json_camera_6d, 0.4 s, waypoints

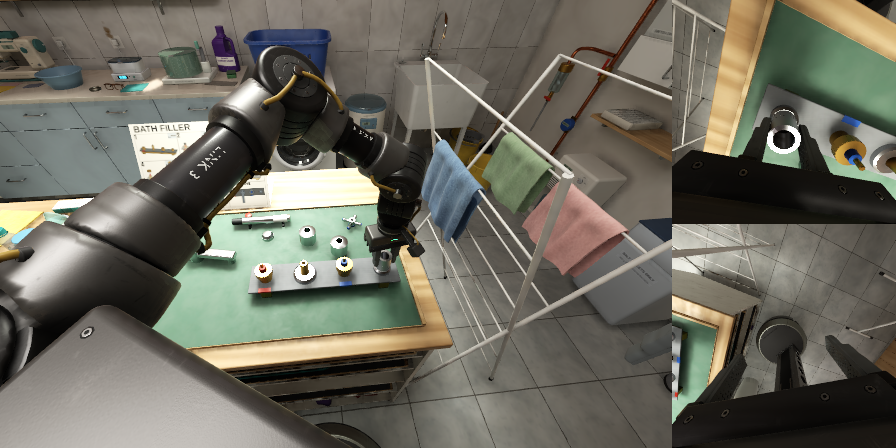R 394 185 274, 0 70 72, 64 55 -53, 110. L 127 93 686, 0 70 72, -97 18 -18, 36. Base. Camera 651, 0 -69 -72
{"right": {"position": [0.394, 0.185, 0.274], "rotation": [0.766, -0.461, 0.449, 0.643, 0.550, -0.532], "gripper": 0.110}, "left": {"position": [0.127, 0.093, 0.686], "rotation": [0.255, 0.695, -0.672, -0.967, 0.183, -0.177], "gripper": 0.036}, "base": [0.000, 0.000, 0.000]}

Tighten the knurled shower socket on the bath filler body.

{"right": {"position": [0.394, 0.184, 0.274], "rotation": [0.766, -0.461, 0.449, 0.643, 0.550, -0.532], "gripper": 0.110}, "left": {"position": [0.126, 0.093, 0.686], "rotation": [-0.141, 0.712, -0.688, -0.990, -0.102, 0.097], "gripper": 0.027}, "base": [0.000, 0.000, 0.000]}
